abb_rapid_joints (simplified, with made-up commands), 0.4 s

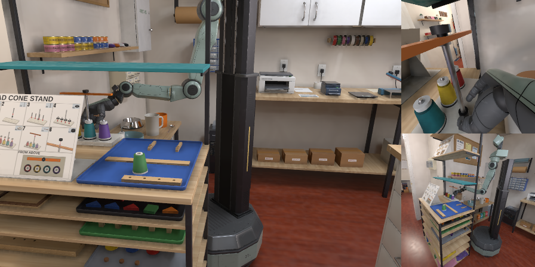R joints 25 8 89 27 -48 25, 687 -148 914, 49 50 -72, 72 -69 0, 23, tips 19 27 149, 20 86 151, 8 52 90, -14 49 80. Torso joints 741. Base. Camera 1097 1293 1327, -57 -76 -31, -80 60 0
MoveAbsJ [25.2,8.3,89.0,26.6,-47.8,25.2], v10, fine, tool0;
g_MoveTo 23.3;
Set_thumb [19.4,26.8,148.7];
Set_index [19.8,86.2,150.6];
Set_middle [8.1,52.3,90.0];
Set_ring [-13.6,48.6,79.6];
Set_torso [741.2];
Set_base [0.0,0.0,0.0];

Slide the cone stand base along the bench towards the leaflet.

MoveAbsJ [27.7,6.1,88.0,28.9,-46.0,20.7], v100, fine, tool0;
g_MoveTo 23.6;
Set_thumb [19.2,26.9,148.7];
Set_index [19.6,86.1,150.5];
Set_middle [8.1,52.2,89.6];
Set_ring [-13.5,48.6,79.7];
